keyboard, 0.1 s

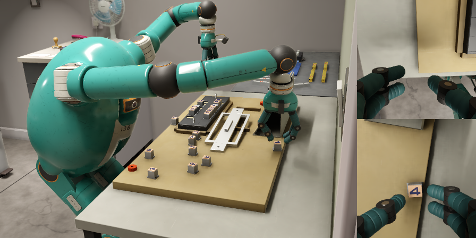R 258 467 1048, 3 98 18, 99 0 -17, 26, tips 0 -22 145, 12 21 146, -12 21 147. L 104 401 1615, 1 100 -1, -44 0 -90, 27, tips 0 22 145, 12 -22 146, -12 -22 146. Base. Camera 539, -2 36 93, 100 6 0

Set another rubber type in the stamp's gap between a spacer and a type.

R> a1 f6 w2 x1
